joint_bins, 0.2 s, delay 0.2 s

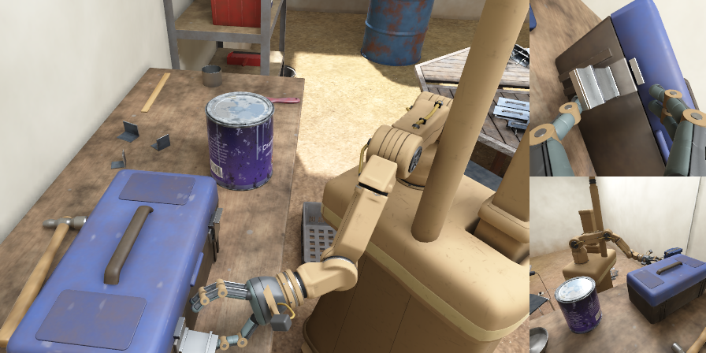R joints -105 73 71 59 -59 17, 24 580 110, 29 94 -18, 46 2 89, 65, tips 0 -41 122, 10 39 123, -10 40 123. Torso joints 503. Camera -313 736 690, 62 -48 -62, -61 -79 1

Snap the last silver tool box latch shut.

135 113 132 120 150 133 156 128 128 128 128 128 128 128 128 128 128
